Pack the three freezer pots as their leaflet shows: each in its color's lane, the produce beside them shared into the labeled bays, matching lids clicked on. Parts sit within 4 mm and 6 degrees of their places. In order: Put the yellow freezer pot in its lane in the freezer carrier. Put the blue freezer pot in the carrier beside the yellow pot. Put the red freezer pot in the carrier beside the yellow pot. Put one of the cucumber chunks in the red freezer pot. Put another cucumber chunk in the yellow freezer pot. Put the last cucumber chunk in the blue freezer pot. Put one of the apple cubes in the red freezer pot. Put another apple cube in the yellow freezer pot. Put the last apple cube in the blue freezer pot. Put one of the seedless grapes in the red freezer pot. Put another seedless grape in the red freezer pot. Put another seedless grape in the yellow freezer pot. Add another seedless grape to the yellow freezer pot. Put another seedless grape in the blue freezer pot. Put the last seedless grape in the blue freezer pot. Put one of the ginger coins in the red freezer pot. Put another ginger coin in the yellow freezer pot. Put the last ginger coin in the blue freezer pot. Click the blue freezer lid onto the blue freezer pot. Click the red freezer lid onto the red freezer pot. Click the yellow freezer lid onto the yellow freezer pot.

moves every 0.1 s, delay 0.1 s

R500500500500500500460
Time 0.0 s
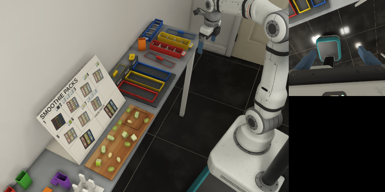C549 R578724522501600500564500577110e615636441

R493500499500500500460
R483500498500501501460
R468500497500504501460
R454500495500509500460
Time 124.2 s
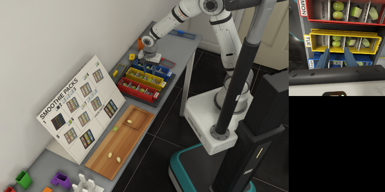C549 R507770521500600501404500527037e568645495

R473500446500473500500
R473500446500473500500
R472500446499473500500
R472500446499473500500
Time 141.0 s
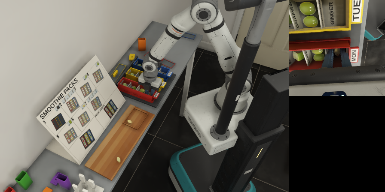C549 R509786496500600500591500458018e559648486

R500469500
R500467498500499500508
R496473488
R492483476500498500500
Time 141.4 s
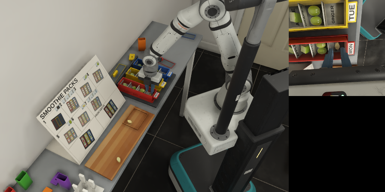C549 R509775496500600500591500458018e567644485

R485492461500494500500
R481495452500490500500
R480498447499487500500
R480499446499486500500
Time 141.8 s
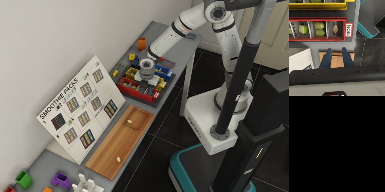C549 R504770482500600501594500465026e568643478

R480500446499485500500
R480500446500485500500
R480500446500484500500
R480500447499484500500
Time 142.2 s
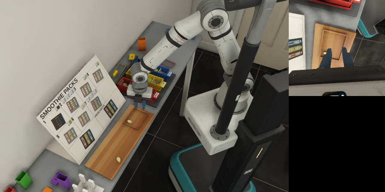C549 R496770460500600500599500485026e562646469

R479500447499485500500
R479500447499485500500
R480501446500485500500
R480501446500485500500
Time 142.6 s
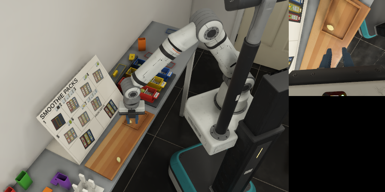C549 R488770438500600500600500507026e556651459

R480503447499485500500
R480507448499485500500
R481512451499488501500
R483515455500491501500
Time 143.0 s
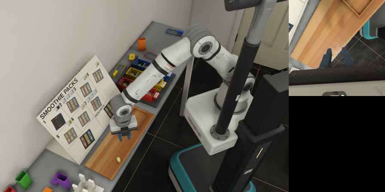C549 R480771416501600500596499528026e549659448

R488517468499494500500
R493516481499497500500
R497510493
R499503498
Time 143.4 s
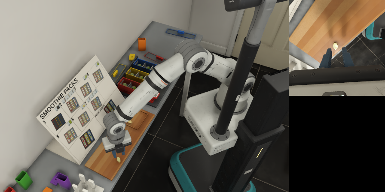C549 R474778402501600500593499537026e543668440

hold
hold
R499503502500499500500
R498508502
R498514502500499500500
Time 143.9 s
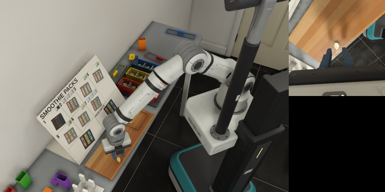C549 R474779402500600500593500538026e543669439

R499517501
R501516501
R501513500500500500488
R500507500
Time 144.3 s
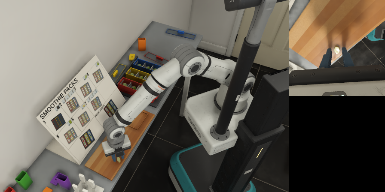C549 R474785403500600500592500538026e540672439

R500503500
hold
hold
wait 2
R500491501
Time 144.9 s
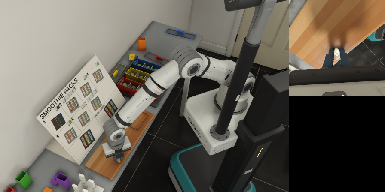C549 R474787402500600500592500538015e540673438

R502481503500499500500
R506473513500496500500
R511474526500491500500
R515477539500483500500
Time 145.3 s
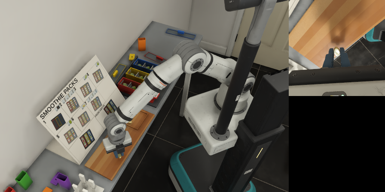C549 R475780406500600500591500542015e542669440

R519481548500474500500
R521485553500467500500
R522489555501464500500
R523494556501463500500
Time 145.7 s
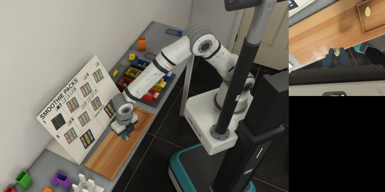C549 R483772425500600499569501573015e550657451

R523497556501462500500
R523499556500462500500
R523499556500462500500
R523500556501462500500
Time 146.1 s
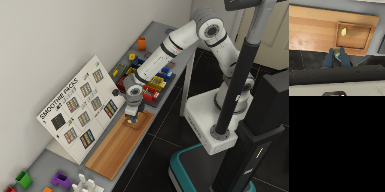C549 R492771448500600499523501597015e558649463

R523500557501462500500
R523500556501462500500
R522500556501462500500
R522500556501462500500
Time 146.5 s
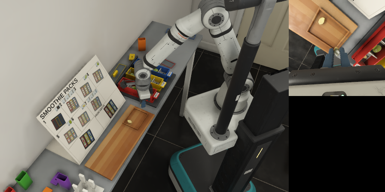C549 R501771471500600499470501595015e564645473

R522500557501462500500
R523500557501462500500
R523500557501463500500
R522502556501468500500
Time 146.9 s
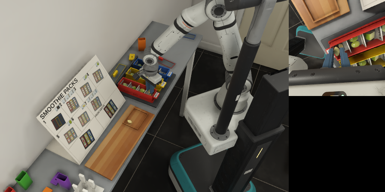C549 R511771494500600500426500567015e570642482

R520503553501476500500
R516506541501485500500
R511508527
R505506513501498500500
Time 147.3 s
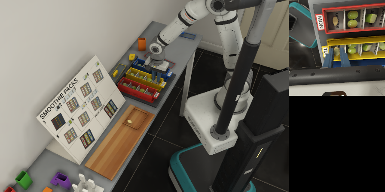C549 R518773513500600499409500542015e573642490

R501502505
hold
hold
R499505500
R499512501
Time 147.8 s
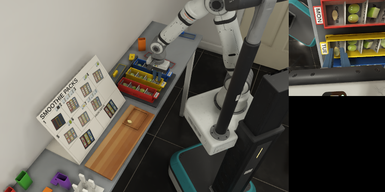C549 R519774515500600500409500542015e573642492

R499520500
R499524500
R500522500
R500516500500500500503
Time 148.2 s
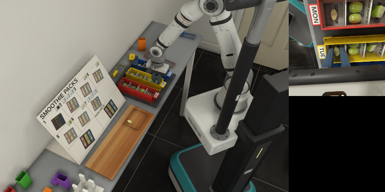C549 R519781515500600500409500542015e567645495

R500509500
R500504500
hold
hold
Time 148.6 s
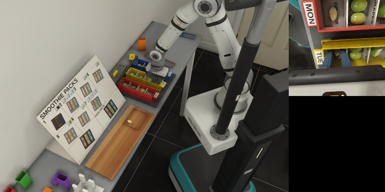C549 R519786515500600500409500542018e563647496

hold
hold
R500489500
R500478500
R501469500
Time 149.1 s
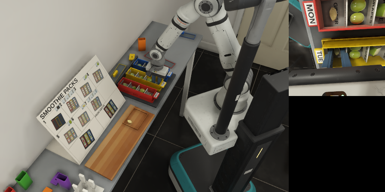C549 R518783515500600500409500542018e564647496

R499467498500499500507
R493473488500497500500
R486482475500492500500
R478491461500481499500
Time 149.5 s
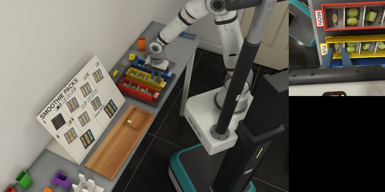C549 R517772512500600500408499539025e573642491

R472496452500470500500
R470499447500463500500
R470499447499461500500
R469500447499461500500
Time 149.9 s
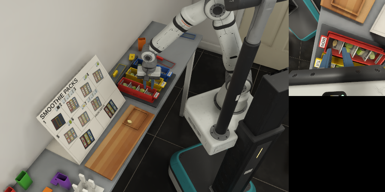C549 R506770493500600501400500498025e570642484

R469501447499461500500
R469504447500461500500
R470506447500462501500
R471511450499464501500
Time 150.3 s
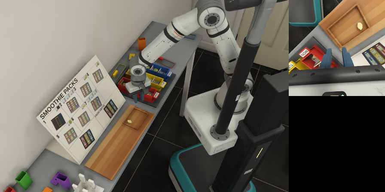C549 R494771472501600501416501446025e562646475

R474515454499469500500
R480519467499479500500
R488518480499490500500
R495511492
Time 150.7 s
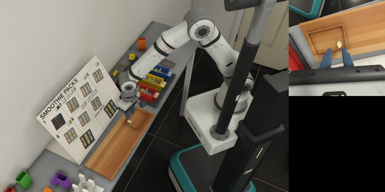C549 R484777455500600500442501419025e552653467

R499504497500499501500
R499500499500500501500
hold
R500501501500500500475
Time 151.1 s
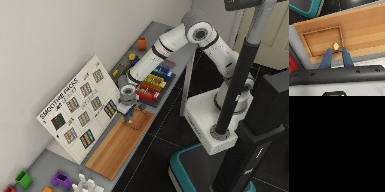C549 R484779454500600500443500418025e549655465

R501505501500500500500
R502509501
R502513500
R501515500
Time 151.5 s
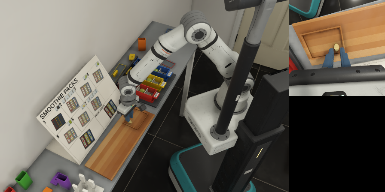C549 R484781454500600500443500418011e549655465

R500513500
R500509500
R500505500
R501503500
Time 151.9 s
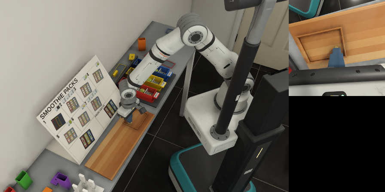C549 R484786454500600500443500418000e546657465

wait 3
R501502502
R501501504
R502501506
R502502508
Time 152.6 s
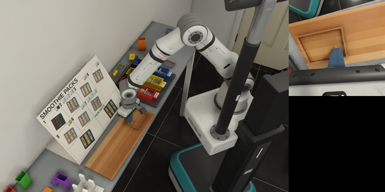C549 R484786454500600500443500418000e546658465

R502501508
R502497506
R501492503500500500523
R500485499
